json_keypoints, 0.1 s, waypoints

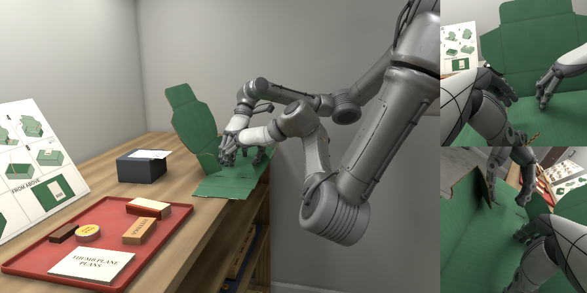R 621 -116 866, 2 3 -100, 7 100 3, 104, tips 9 -10 133, 24 112 135, 6 113 135, -11 113 131. L 554 -5 902, 39 -34 -86, -87 -44 -23, 52, tips 13 -17 134, 25 -86 136, 7 -85 135, -12 -87 132. Base. Camera 125 950 1226, 45 -85 -26, -89 -46 -4
{"right": {"points": [619.3, -120.4, 985.7, 617.1, -178.0, 863.6, 625.4, -54.7, 868.0], "thumb": [8.8, -10.0, 133.0], "index": [24.4, 112.2, 134.8], "middle": [6.4, 113.2, 135.2], "ring": [-11.4, 113.2, 131.3]}, "left": {"points": [506.3, 35.0, 1005.1, 522.1, -21.3, 894.3, 585.0, 10.7, 910.6], "thumb": [13.0, -16.8, 134.4], "index": [24.6, -85.6, 135.5], "middle": [6.8, -85.4, 135.5], "ring": [-11.6, -86.6, 131.7]}, "base": [0.0, 0.0, 0.000]}

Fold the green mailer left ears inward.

{"right": {"points": [620.2, -118.8, 973.6, 616.5, -172.7, 852.6, 624.0, -60.4, 854.7], "thumb": [9.7, -4.1, 134.9], "index": [24.4, 111.0, 135.0], "middle": [5.5, 112.5, 136.6], "ring": [-11.4, 113.0, 131.4]}, "left": {"points": [507.4, 34.6, 1004.2, 522.5, -21.5, 892.9, 586.6, 11.0, 909.7], "thumb": [13.3, -16.1, 133.8], "index": [24.6, -85.3, 135.2], "middle": [7.1, -86.2, 135.3]}, "base": [-0.1, 0.7, 0.000]}
